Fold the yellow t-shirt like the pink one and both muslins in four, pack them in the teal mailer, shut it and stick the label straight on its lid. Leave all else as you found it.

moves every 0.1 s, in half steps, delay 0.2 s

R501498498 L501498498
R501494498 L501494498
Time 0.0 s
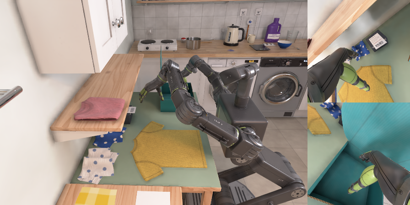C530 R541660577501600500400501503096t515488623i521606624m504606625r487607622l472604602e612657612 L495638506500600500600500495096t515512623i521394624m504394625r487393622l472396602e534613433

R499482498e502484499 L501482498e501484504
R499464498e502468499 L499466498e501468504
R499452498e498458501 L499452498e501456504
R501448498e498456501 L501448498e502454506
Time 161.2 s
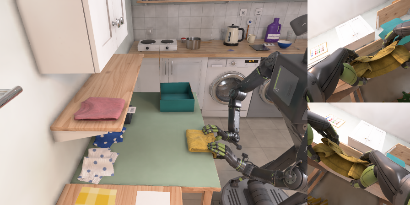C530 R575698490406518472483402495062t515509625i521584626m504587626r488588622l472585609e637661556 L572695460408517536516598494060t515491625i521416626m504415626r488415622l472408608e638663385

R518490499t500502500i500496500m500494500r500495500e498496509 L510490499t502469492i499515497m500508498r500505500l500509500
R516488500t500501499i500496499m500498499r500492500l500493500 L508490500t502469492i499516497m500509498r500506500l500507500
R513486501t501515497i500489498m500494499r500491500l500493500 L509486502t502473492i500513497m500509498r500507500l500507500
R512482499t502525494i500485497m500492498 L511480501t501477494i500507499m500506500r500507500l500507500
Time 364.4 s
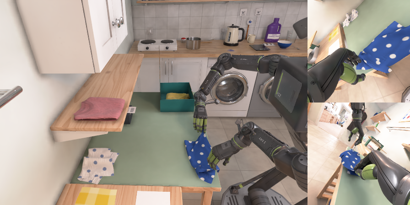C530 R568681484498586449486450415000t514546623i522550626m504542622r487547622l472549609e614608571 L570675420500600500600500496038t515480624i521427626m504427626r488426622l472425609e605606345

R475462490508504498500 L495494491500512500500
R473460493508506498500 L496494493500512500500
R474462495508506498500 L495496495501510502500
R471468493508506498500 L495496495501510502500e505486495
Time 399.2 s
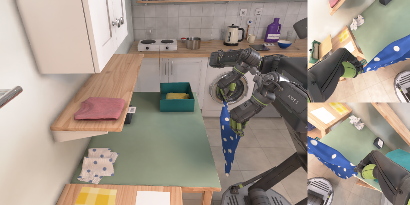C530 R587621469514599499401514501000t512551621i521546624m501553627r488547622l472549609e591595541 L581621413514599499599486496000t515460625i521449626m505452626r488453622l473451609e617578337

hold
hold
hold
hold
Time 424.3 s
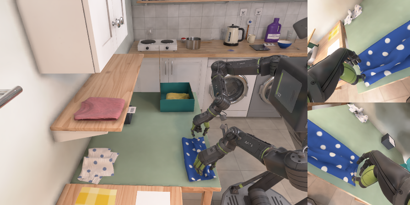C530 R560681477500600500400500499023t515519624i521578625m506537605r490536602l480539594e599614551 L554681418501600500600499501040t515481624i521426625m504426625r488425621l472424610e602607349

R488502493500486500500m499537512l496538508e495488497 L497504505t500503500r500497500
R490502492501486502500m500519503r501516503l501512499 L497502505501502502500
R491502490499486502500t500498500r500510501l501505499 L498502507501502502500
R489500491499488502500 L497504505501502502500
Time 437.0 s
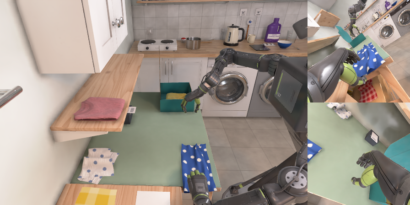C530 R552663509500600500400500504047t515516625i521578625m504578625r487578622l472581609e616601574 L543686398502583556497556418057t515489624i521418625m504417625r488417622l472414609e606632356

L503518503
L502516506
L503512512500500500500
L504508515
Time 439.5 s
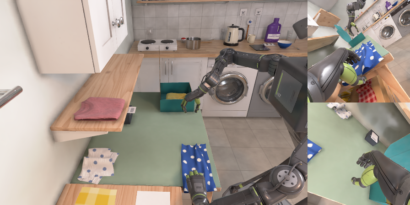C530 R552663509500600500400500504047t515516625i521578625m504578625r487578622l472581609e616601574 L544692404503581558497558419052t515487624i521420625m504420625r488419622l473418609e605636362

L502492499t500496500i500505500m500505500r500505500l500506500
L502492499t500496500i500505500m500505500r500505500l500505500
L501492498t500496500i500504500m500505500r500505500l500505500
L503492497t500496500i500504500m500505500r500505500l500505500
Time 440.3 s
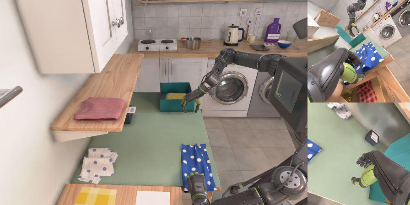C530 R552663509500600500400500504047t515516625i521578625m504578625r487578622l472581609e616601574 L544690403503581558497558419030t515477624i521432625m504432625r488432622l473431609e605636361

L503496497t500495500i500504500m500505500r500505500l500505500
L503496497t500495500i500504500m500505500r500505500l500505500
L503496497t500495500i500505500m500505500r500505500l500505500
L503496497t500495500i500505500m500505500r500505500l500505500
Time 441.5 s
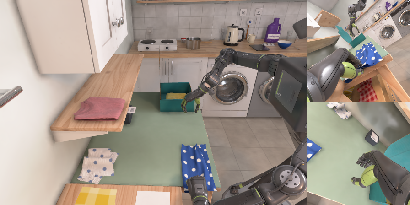C530 R552663509500600500400500504047t515516625i521578625m504578625r487578622l472581609e616601574 L543689400502581558497558419001t515464626i521447626m504449627r488451622l472450609e605635361

Lt504465484i498518492m501512494
Lt506455475i497524488m501515491
L504498499
L504500499t505459477m502512493
hold
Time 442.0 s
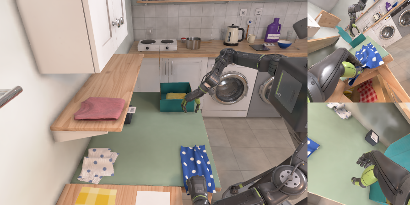C530 R552663509500600500400500504047t515516625i521578625m504578625r487578622l472581609e616601574 L543689400503581558497558419000t515460625i521446627m503452626r488453622l473451609e605635361

hold
hold
L503480505490500501500
L503460512478500502500
L504450514474500503500
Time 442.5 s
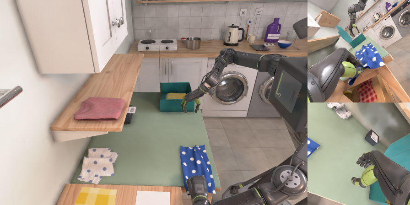C530 R552663509500600500400500504047t515516625i521578625m504578625r487578622l472581609e616601574 L543689400503581558497558419000t517459625i522446627m505451627r488453622l473451609e605635360

L504450515474500503500
L502454522476500502500
L502460529475500500500e496464485
L503462532475500500500e489464491
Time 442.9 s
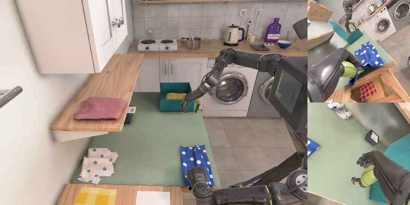C530 R552663509500600500400500504047t515516625i521578625m504578625r487578622l472581609e616601574 L544681402502590543496543410000t517459625i522446627m505451627r488453622l473451609e610628350

L503464534474500503500e486466495
L503464534474500503500e482466501
L503466534475500500500
L502472539475500500500
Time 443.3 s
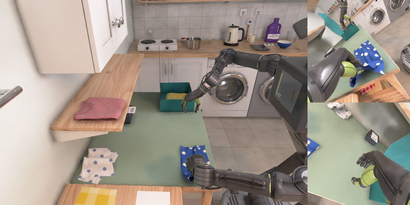C530 R552663509500600500400500504047t515516625i521578625m504578625r487578622l472581609e616601574 L544673408501597524496524403000t517459625i522446627m505451627r488453622l473451609e608621347

L503478543473500501500
L504480545474500503500
L504482545476500502500
L504482545475500500500
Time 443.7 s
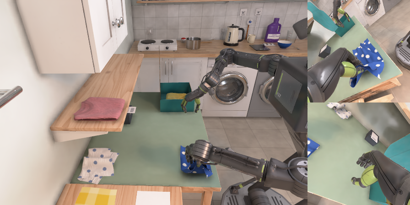C530 R552663509500600500400500504047t515516625i521578625m504578625r487578622l472581609e616601574 L544668416500600505496505400000t517459625i522446627m505451627r488453622l473451609e603614350

L504482545473500501500
L504486545473500501500
L504494545473500501500e461472554
L502498547474500503500e464476557
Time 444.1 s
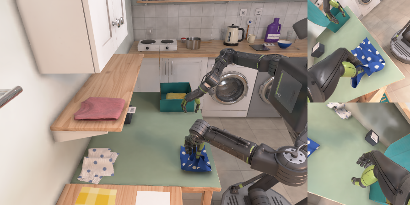C530 R552663509500600500400500504047t515516625i521578625m504578625r487578622l472581609e616601574 L545664425499599486496486401000t517459625i522446627m505451627r488453622l473451609e596610357

L502498547474500503500e465482563
L504500546475500500500
L504500546475500500500
L504506546474500503500
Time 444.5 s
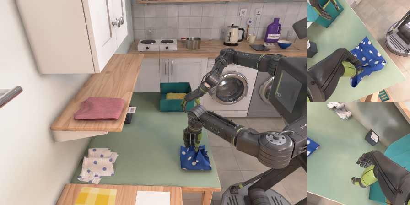C530 R552663509500600500400500504047t515516625i521578625m504578625r487578622l472581609e616601574 L545664434498594466497466406000t517459625i522446627m505451627r488453622l473451609e588605369

L505516548474500503500
L503522551475502500500
L503526551475502500500
L504530546473500501500
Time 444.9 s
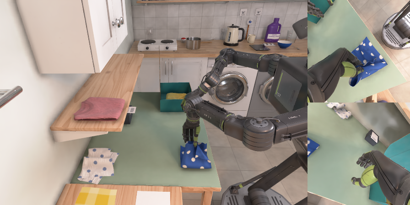C530 R552663509500600500400500504047t515516625i521578625m504578625r487578622l472581609e616601574 L545666444498586449497449414000t517459625i522446627m505451627r488453622l473451609e583603385

L504532545476500502500
L505536540480500501500
L505538534482500503500
L503524518490502503500
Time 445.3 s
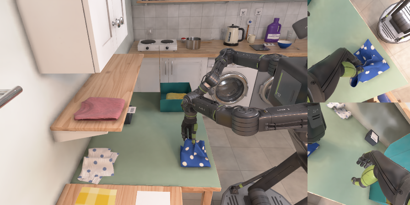C530 R552663509500600500400500504047t515516625i521578625m504578625r487578622l472581609e616601574 L546672454498574433497433426000t517459625i522446627m505451627r488453622l473451609e581605406

hold
L503498497500500500500
hold
hold
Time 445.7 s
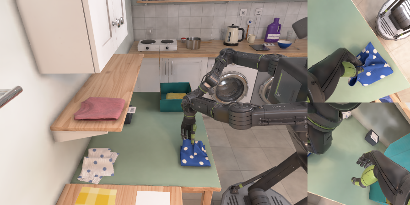C530 R552663509500600500400500504047t515516625i521578625m504578625r487578622l472581609e616601574 L546677459497568427497427432000t517459625i522446627m505451627r488453622l473451609e583609416

hold
L501498498
L502490493502500501500
L502478485506500500500e496502470
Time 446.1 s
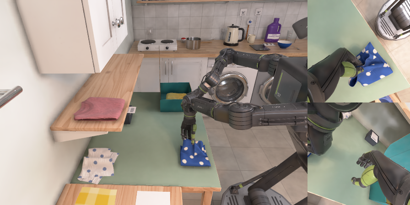C530 R552663509500600500400500504047t515516625i521578625m504578625r487578622l472581609e616601574 L546677459497568427497427432000t517459625i522446627m505451627r488453622l473451609e583609416

L501468481510500499500e495504460
L501468479510500499500
L501468479510500499500
L502472479512500499500
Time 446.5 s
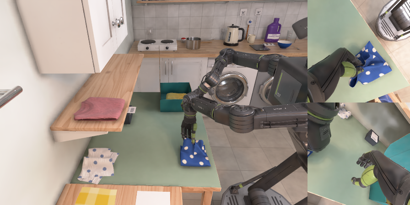C530 R552663509500600500400500504047t515516625i521578625m504578625r487578622l472581609e616601574 L546674457497571430497430429000t517459625i522446627m505451627r488453622l473451609e582609410

L502476479512500499500
L502480477512500499500
L500480475512498499500
L500480477512498499500
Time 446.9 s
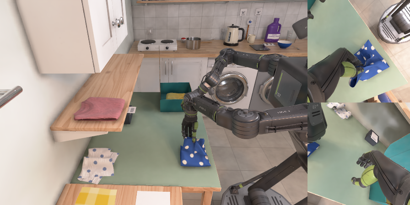C530 R552663509500600500400500504047t515516625i521578625m504578625r487578622l472581609e616601574 L546668453497577436497436423000t517459625i522446627m505451627r488453622l473451609e581607401

L502478477512500499500
L502478477513500501500
L501484481508500500500
L502492491504500499500
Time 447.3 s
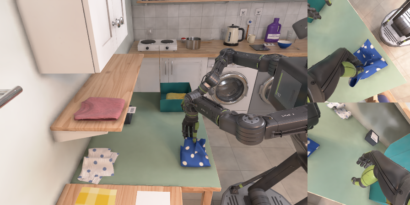C530 R552663509500600500400500504047t515516625i521578625m504578625r487578622l472581609e616601574 L546664449498583444497444417000t517459625i522446627m505451627r488453622l473451609e582606392

hold
hold
hold
hold
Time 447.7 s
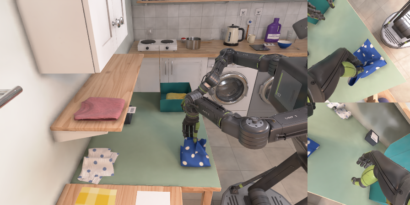C530 R552663509500600500400500504047t515516625i521578625m504578625r487578622l472581609e616601574 L545663447498585447497447415000t517459625i522446627m505451627r488453622l473451609e582606388

L503498497
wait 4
L501500496
hold
hold
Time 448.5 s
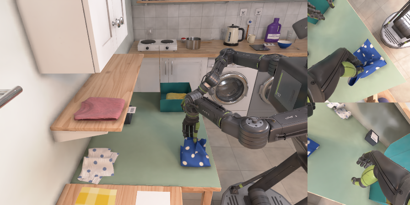C530 R552663509500600500400500504047t515516625i521578625m504578625r487578622l472581609e616601574 L546663447498585447497447415000t517459625i522446627m505451627r488453622l473451609e582606388

hold
Ri500503500m500498500r500499500
Ri500514500m500492502r499490501l499486500
Ri500515500m500485496r499485497l499485500
Ri501516499m501485495r500485496l500486499
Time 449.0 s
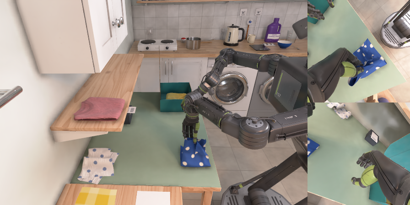C530 R552663509500600500400500504047t515516625i521580625m504577625r487577622l472580609e616601574 L545663446498585447497447415000t517459625i522446627m505451627r488453622l473451609e582606388

Ri502516497m501485494r501485495l503487497
Ri502516496m501486493r502486494l504487497
Ri502516495m500487492r502487493l504488496
Ri501515494m500488491r502487492l504489495
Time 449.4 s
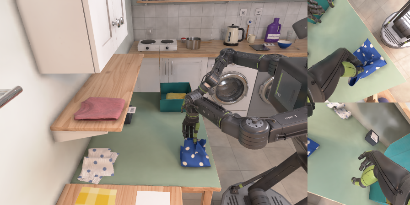C530 R552663509500600500400500504049t515516625i523602623m505557620r487557617l473559607e616601574 L545663446498585447497447415000t517459625i522446627m505451627r488453622l473451609e582606388

Ri501515493m500489491r501488491l504489494
Ri501513492m500489490r501489491l504490493
Ri501510493m500490490r501490490l504490493
Ri501509493m501491489r502491489l504491492
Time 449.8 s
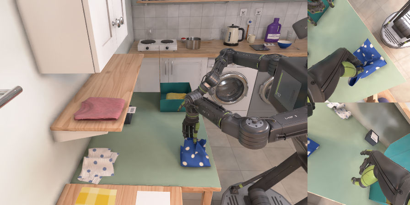C530 R552663509500600500400500504051t515516625i524623615m505541608r490540606l478544601e616601574 L545663446498585447497447415000t517459625i522446627m505451627r488453622l473451609e582606388

Ri501510492m501492489r501492489l504492491
Ri501509492m500493489r501493489l504493491
Ri501506494m500496491r501494488l504494491
R503496497i501505494m500499493r500496491l504496492
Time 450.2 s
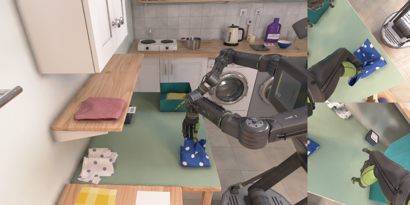C530 R552663509500600500400500504051t515516625i526636605m506529594r491528592l481532590e616601574 L545663446498585447497447415000t517459625i522446627m505451627r488453622l473451609e582606388

R503496495m500501495r500499493l503498494
Ri501505494m500501495r500500495l503499495
Rm500501495r500501495l503500495
Ri500505494m500502495r499501496l503500495
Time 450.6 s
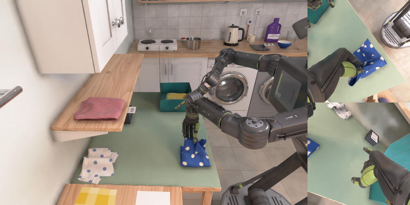C530 R552663509500600500400500504052t515516625i526640602m505527584r492524581l482527581e616601574 L545663446498585447497447415000t517459625i522446627m505451627r488453622l473451609e582606388

Ri500505494m500502496r499502496l502501496
R517500487m500502496r499502496l502501496
R547502467501500502500m500502496r499502496l502501496
R568504453i501500500m500502496r499502496l502501495
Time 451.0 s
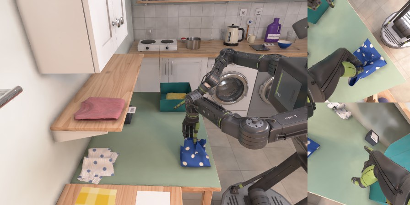C530 R553663509500600500400500504056t515516625i527645596m505529578r492525574l482527576e616601574 L545663446498585447497447415000t517459625i522446627m505451627r488453622l473451609e582606388

R575504449501500504500i500499501m500502496r499502496l502501495
R575506449m500503496r499503497l502501495
R573506449501500502500i500499501m500503496r499503497l502501495e475516478
R568510446i500499501m500503496r499503497l501501496e465518464
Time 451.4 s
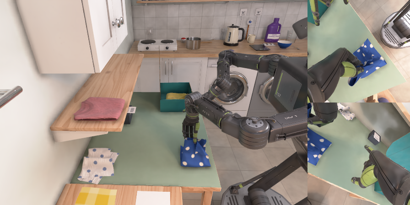C530 R567664499498600500400498504057t515516625i527645595m505532572r492528568l482528570e615604572 L545663446498585447497447415000t517459625i522446627m505451627r488453622l473451609e582606388

R558514439501500502500m500503497r499503497l501502496e455526450
R548522431m500503497r500503497l501502496e449536435
R538526426501500502500m500503497r500503497l501502496e450544422
R535532424m500503497r499503497l501502496e455546417
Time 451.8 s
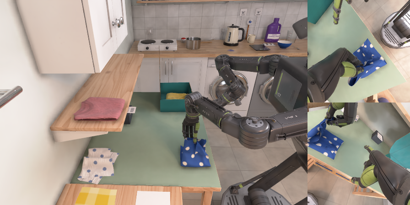C530 R580667487496600500400496504059t515516625i527644597m505537567r491532564l481530565e608608565 L545663446498585447497447415000t517459625i522446627m505451627r488453622l473451609e582606388

R535530424501500502500r499503497l500502497e462546413
R535530424r499503498l500502497e470546411
R535530424501498502500l500502497e478546411
R531530423l500502497e485542413
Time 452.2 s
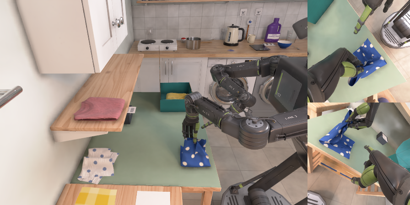C530 R588673471495600500400495504061t515516625i527644597m505540564r491536560l480533560e598618547 L545663446498585447497447415000t517459625i522446627m505451627r488453622l473451609e582606388

R525532425501500502500r500501500l500503497e493538413
R516532423l500503497e498534418
R508530421l500503498e501528421
R504522439
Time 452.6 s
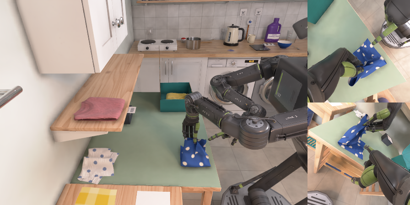C530 R593680455493600501400493504061t515516625i527644597m505540564r490538559l479536556e594628527 L545663446498585447497447415000t517459625i522446627m505451627r488453622l473451609e582606388

R502510470
R501500496
hold
hold
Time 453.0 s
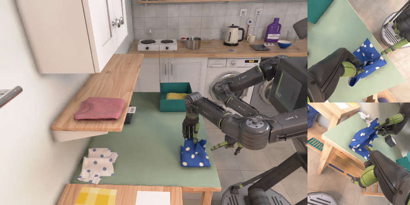C530 R594685444493600501400493504061t515516625i527644597m505540564r490538559l479538555e595632514 L545663446498585447497447415000t517459625i522446627m505451627r488453622l473451609e582606388

hold
hold
R501498502
R501498504
hold
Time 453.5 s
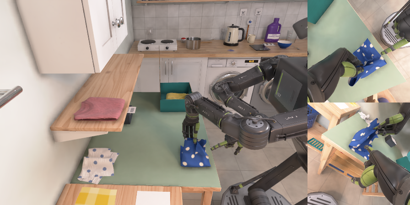C530 R594684445493600501400493504061t515516625i527644597m505540564r490538559l479538555e595632515 L545663446498585447497447415000t517459625i522446627m505451627r488453622l473451609e582606388

hold
hold
Rt498491500
Rt497487501
Rt497485500
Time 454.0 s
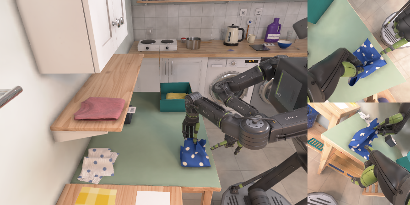C530 R594684445493600501400493504061t515516625i527644597m505540564r490538559l479538555e595632515 L545663446498585447497447415000t517459625i522446627m505451627r488453622l473451609e582606388

Rt497487499
Rt498486498
Rt498487497
Rt499489497
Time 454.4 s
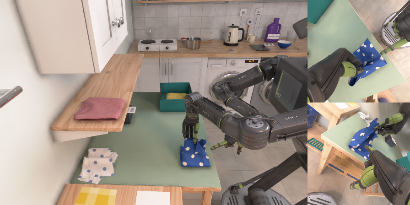C530 R594684445493600501400493504079t511498625i527644597m505540564r490538559l479538555e595632515 L545663446498585447497447415000t517459625i522446627m505451627r488453622l473451609e582606388

Rt499494498
hold
hold
R502504485500500508500 L502492493508500500500
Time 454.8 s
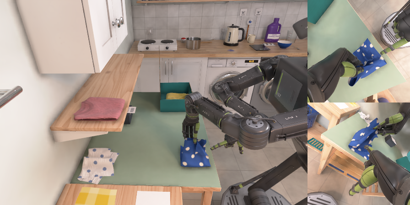C530 R594684445493600501400493504092t510485621i527644597m505540564r490538559l479538555e595632515 L545663446498585447497447415000t517459625i522446627m505451627r488453622l473451609e582606388

R500508471500500515500 L502486485516500500500
R501510465500500516500 L502486477518500499500
R501510465501500518500e512520459 L502486479518500499500
R501510466501500518500e519530464 L503484481518500499500
